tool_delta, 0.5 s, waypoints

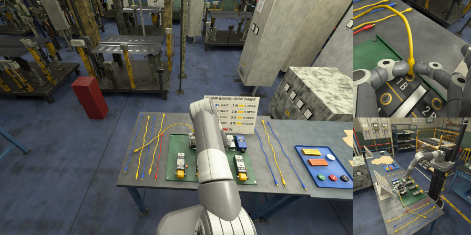R 127 904 746, -54 47 70, 76 -9 64, 5, tips 0 -17 159, 30 95 176, 0 11 161, -30 94 176. Base. Head -13 45. Camera 993, 0 71 70, 100 0 0

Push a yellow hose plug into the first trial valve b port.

R488501484500500500495t500513492i500500500m500480487r500500500 B500500500
